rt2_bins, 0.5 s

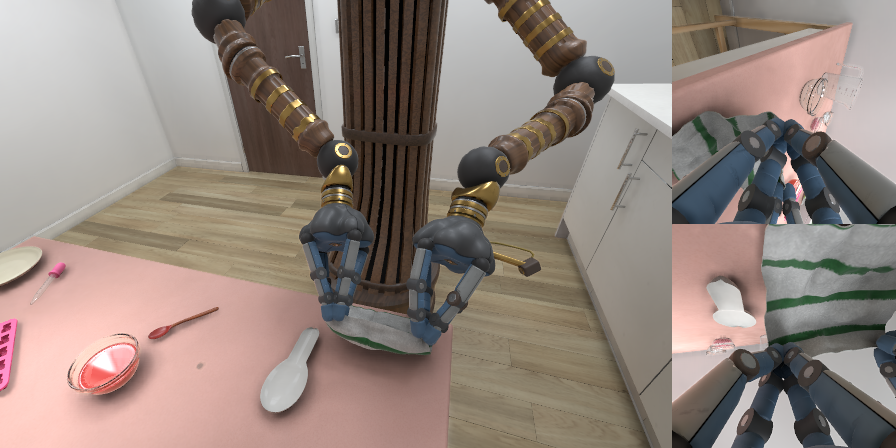R 820 245 898, 76 33 -56, 18 72 67, 0, tips 0 -10 182, 10 -1 184, -2 10 183, -11 0 184. L 798 389 899, 82 -8 -56, 41 77 49, 0, tips 0 10 183, 11 1 184, 0 -7 182, -11 1 181. Camera 1124 434 1309, -72 -41 -56, -46 89 -7

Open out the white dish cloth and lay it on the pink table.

0 156 132 120 128 128 128 255 128 128 128 128 128 128 128 128 128 128 128 128 156 133 121 128 128 128 255 128 128 128 128 128 128 128 128 128 128 128 128
